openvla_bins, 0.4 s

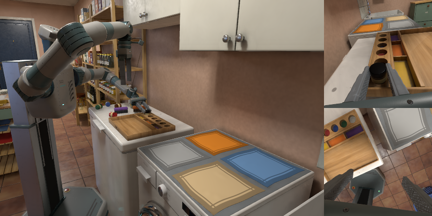R -190 -146 1111, 0 96 27, -6 27 -96, 128. L -115 24 1609, 57 57 -60, -79 16 -59, 41. Base. Camera 505, 0 -96 -27

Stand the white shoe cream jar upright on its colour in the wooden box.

128 128 128 128 128 128 255 128 128 128 128 128 128 106 128 128 128
